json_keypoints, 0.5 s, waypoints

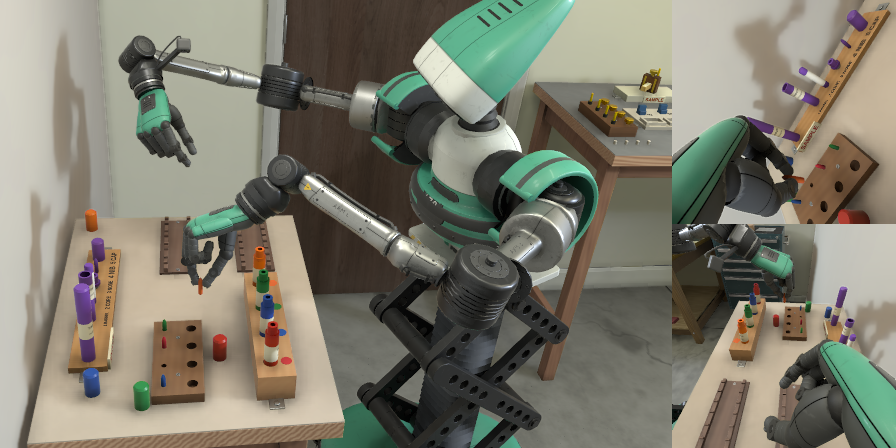R 530 -270 186, -48 31 -82, 53 85 0, 21, tips 15 22 124, 15 72 126, 7 43 74, -10 40 66, -22 39 60. L 622 61 135, 28 23 -93, -84 53 -12, 0, tips 15 -38 124, 16 -55 125, 6 -44 66, -10 -42 59, -22 -41 53. Base. Camera 956 1001 843, -45 -73 -51, -88 47 9
{"right": {"points": [587.9, -306.7, 284.1, 519.0, -287.2, 185.7, 540.7, -252.7, 185.8], "thumb": [15.0, 22.0, 124.2], "index": [15.1, 72.0, 125.7], "middle": [6.7, 43.4, 73.9], "ring": [-10.2, 40.1, 66.0], "little": [-21.5, 39.2, 59.6]}, "left": {"points": [588.9, 32.8, 246.5, 613.5, 66.2, 133.4, 630.3, 55.6, 135.7], "thumb": [14.9, -37.5, 123.7], "index": [16.2, -55.3, 125.2], "middle": [6.5, -44.3, 66.0], "ring": [-10.3, -41.7, 58.5], "little": [-21.6, -41.0, 52.8]}, "base": [0.0, 0.0, 0.000]}

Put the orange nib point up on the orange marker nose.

{"right": {"points": [587.8, -306.8, 284.4, 519.0, -287.2, 185.9, 540.6, -252.8, 186.0], "thumb": [15.3, 22.3, 124.2], "index": [15.5, 72.5, 124.9], "middle": [6.7, 43.5, 74.1], "ring": [-10.3, 40.1, 65.2], "little": [-21.2, 39.2, 59.8]}, "left": {"points": [488.0, -21.9, 273.8, 511.9, 12.2, 160.8, 528.7, 1.6, 162.9], "thumb": [17.0, -46.6, 120.7], "index": [17.8, -46.7, 121.6], "middle": [6.5, -44.5, 63.1], "ring": [-10.2, -43.5, 56.0], "little": [-21.7, -42.0, 51.4]}, "base": [-0.1, 0.0, 0.000]}
